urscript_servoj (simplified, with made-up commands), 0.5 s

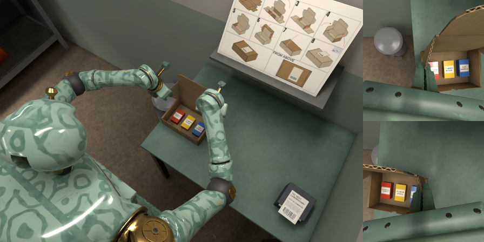R joints 62 15 -39 93 75 -122 65, 630 -104 782, 35 13 -93, 34 -94 -1, 2. L joints 77 30 -67 101 79 -101 78, 608 104 772, 40 -12 -91, -27 -96 1, 2. Torso joints 176. Base. Camera 197 -344 1669, 33 32 -89, 58 -81 -8
right: servoj([1.0849, 0.2568, -0.6738, 1.6313, 1.3119, -2.1329, 1.1299])
right: rq_move(251)
left: servoj([1.3401, 0.5177, -1.1758, 1.7592, 1.3818, -1.7602, 1.3669])
left: rq_move(250)
set_torso([0.176])
set_base([0.000, 0.000, 0.0000])

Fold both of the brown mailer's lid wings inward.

right: servoj([1.0034, 0.2281, -0.7805, 1.7807, 1.0389, -2.1854, 1.6169])
right: rq_move(255)
left: servoj([1.3239, 0.4237, -1.3020, 1.8462, 1.1795, -1.9730, 2.0150])
left: rq_move(255)
set_base([0.000, 0.000, -0.0001])
